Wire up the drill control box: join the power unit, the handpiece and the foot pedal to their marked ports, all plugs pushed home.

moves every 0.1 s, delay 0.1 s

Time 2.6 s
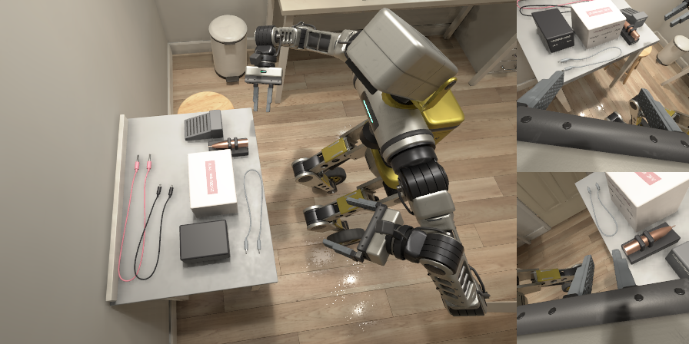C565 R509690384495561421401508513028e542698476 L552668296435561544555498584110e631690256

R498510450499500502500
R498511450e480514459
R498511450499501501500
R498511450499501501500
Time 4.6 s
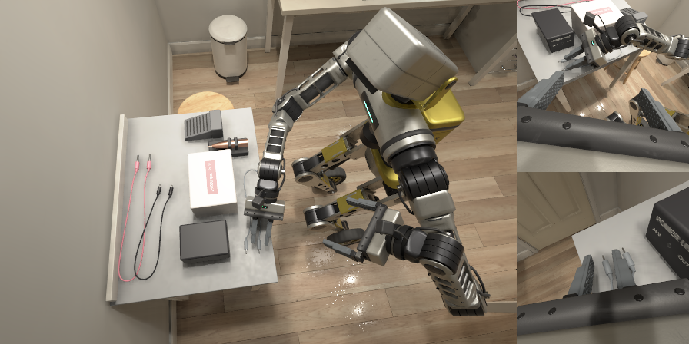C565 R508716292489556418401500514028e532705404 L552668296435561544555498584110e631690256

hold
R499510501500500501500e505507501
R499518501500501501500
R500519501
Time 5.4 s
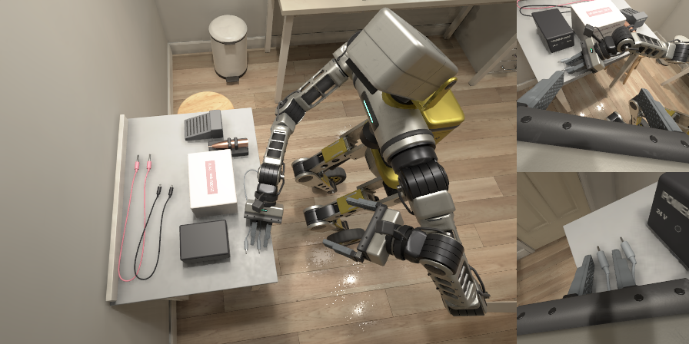C565 R507724292487556418401500515028e534709405 L552668296435561544555498584110e631690256

R500501500500500500472
hold
hold
hold
hold
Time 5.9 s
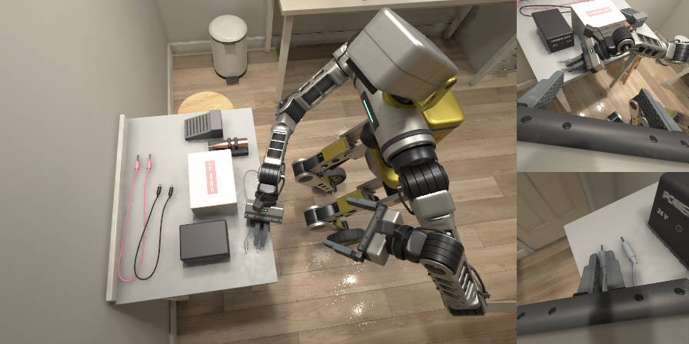C565 R508724292488556418401500515011e534709405 L552668296435561544555498584110e631690256

hold
R499486500
R499471501
R500457502500501500500
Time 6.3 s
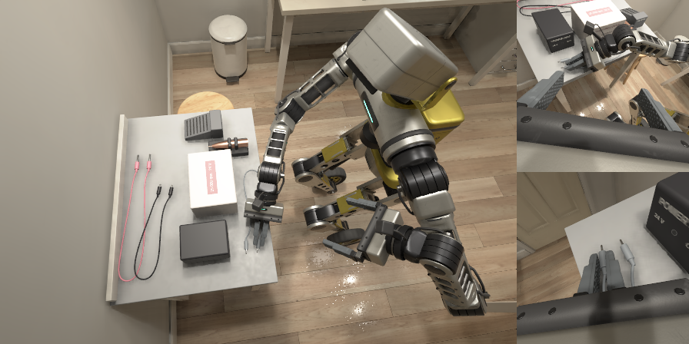C565 R507718293487556418401500515011e533707405 L552668296435561544555498584110e631690256

R499451506500502500500
R497452516500506500500
R494459528500510500500
R492470539500513500500
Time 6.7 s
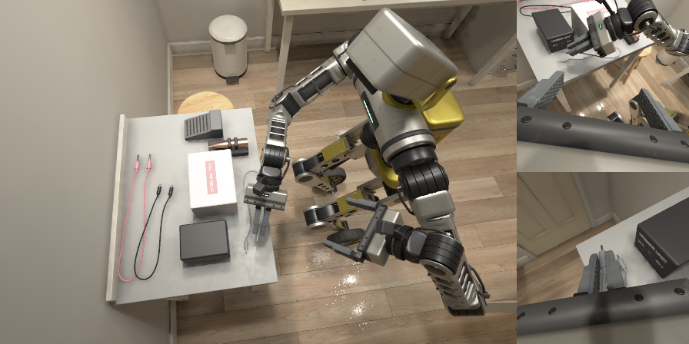C565 R506698300480556420403499524011e527701407 L552668296435561544555498584110e631690256

R490481546500516500500
R489491550500518500500e501512527
R489498551500518499500
R489501551500518499500
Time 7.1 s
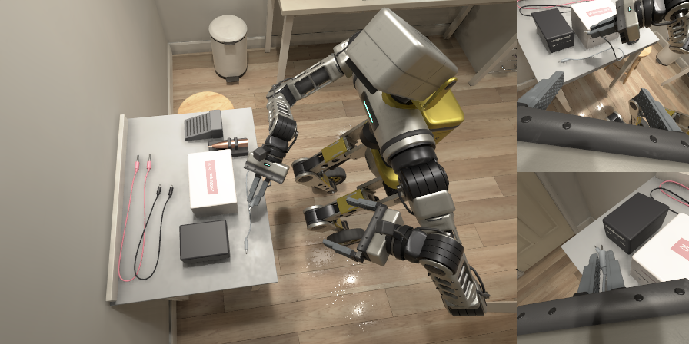C565 R501693321461556427412500548010e527705419 L552668296435561544555498584110e631690256

R489501552500518500500
R489501552500518500500
R490502553501518500500
R490502553501519500500
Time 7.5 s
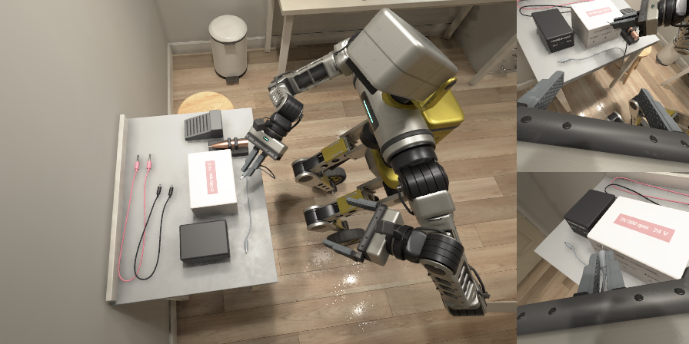C565 R496693344443556440428500569010e529708432 L552668296435561544555498584110e631690256

R490501553500519500500e501495534
R490501553500518499500e496483543
R490501553501518499500e495476546
R491502553501518500500e500476543
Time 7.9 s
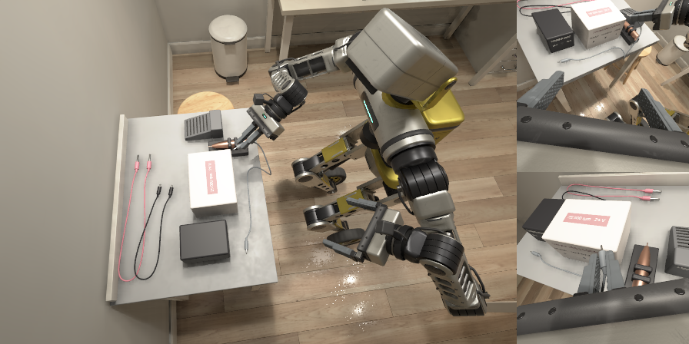C565 R491693367428556458450500586010e528703449 L552668296435561544555498584110e631690256

R491503553500518500500e506482540
R491508552500518500500e513492535
R491514550500517500500
R492523541500514500500
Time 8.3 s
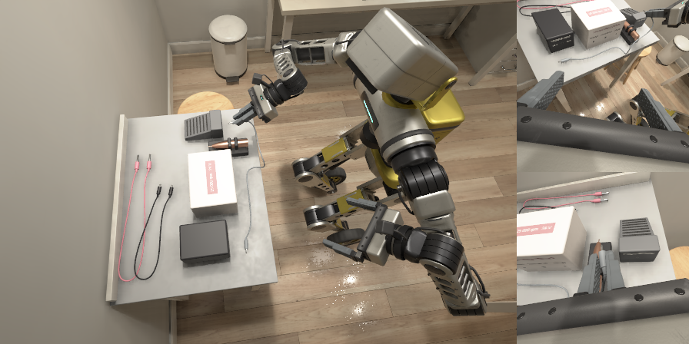C565 R487696390420556479475500597010e533698466 L552668296435561544555498584110e631690256

R493529529500510500500e514487529
R495526516501506500500e501469526
R497519507e493462517
R499517503500501499500e490461511
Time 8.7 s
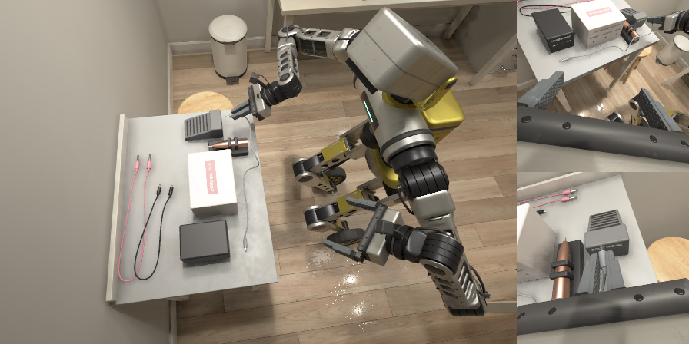C565 R484707398418555487485500599010e535688476 L552668296435561544555498584110e631690256

R499517502e487457506
R499517501e485453500
R499517501e483448493
R500517500500500499500e481444483 Le500501500
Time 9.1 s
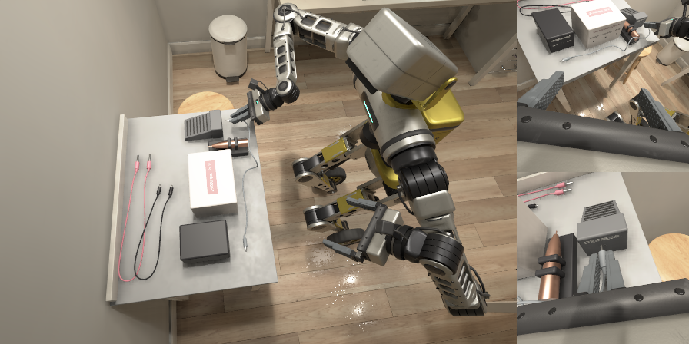C565 R484714398418555487485500599010e528668476 L552668296435561544555498584110e631690256

R499513503500501499500e485454481
Re494477491
hold
hold
